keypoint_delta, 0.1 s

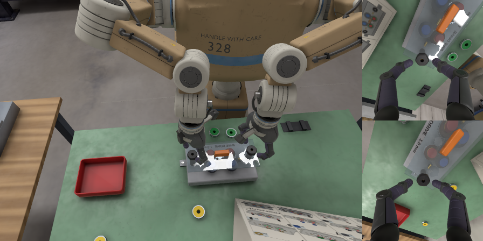R 4 621 311, 0 100 0, 58 0 -81, 41, tips 0 -29 146, 0 28 146. L 185 622 323, 0 100 1, -58 0 81, 42, tips 0 29 146, 0 -29 146. Base. Camera 731, -4 82 56, 100 5 0

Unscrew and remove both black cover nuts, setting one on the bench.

R501511499503501496498501503t500504500i500496500 L500512500504501494497501504t500495500i500505500 B500500500
